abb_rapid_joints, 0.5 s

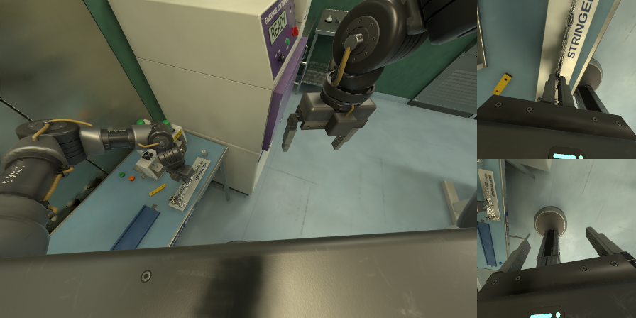R joints 128 32 -89 141 -76 36 -156, 340 -184 1337, 0 0 -100, 0 -100 0, 110. L joints 73 31 -105 98 -68 -17 132, 465 223 944, 0 -1 -100, -40 -92 1, 8. Torso joints 939. Camera 121 -4 1622, 55 -3 -83, -6 -100 0
T_ROB_R: MoveAbsJ [128.0,31.8,-88.8,140.7,-76.2,36.4,-156.1], vmax, fine, tool0;
T_ROB_R: g_MoveTo 110.0;
T_ROB_L: MoveAbsJ [73.2,30.9,-105.1,97.6,-67.9,-17.0,131.8], vmax, fine, tool0;
T_ROB_L: g_MoveTo 7.7;
Set_torso [939.3];

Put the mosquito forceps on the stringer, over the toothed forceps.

T_ROB_L: MoveAbsJ [72.6,30.7,-105.2,96.8,-67.2,-17.4,131.0], vmax, fine, tool0;
T_ROB_L: g_MoveTo 27.7;
